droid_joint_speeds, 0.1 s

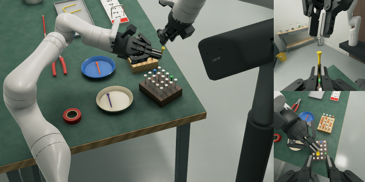R joints 15 28 -33 68 25 61 157, 593 10 273, 42 21 -88, 43 -90 -1, 29. L joints -20 80 -81 49 2 81 98, 627 50 189, -31 -91 -27, -91 36 -18, 4. Camera -556 293 1145, 72 -11 -68, -18 -98 -3

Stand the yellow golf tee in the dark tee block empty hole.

[0.00, 0.00, 0.00, 0.00, 0.00, 0.00, 0.00, 0.67, 0.02, 0.15, -0.28, -0.04, 0.18, -0.01, -0.14, 1.00]
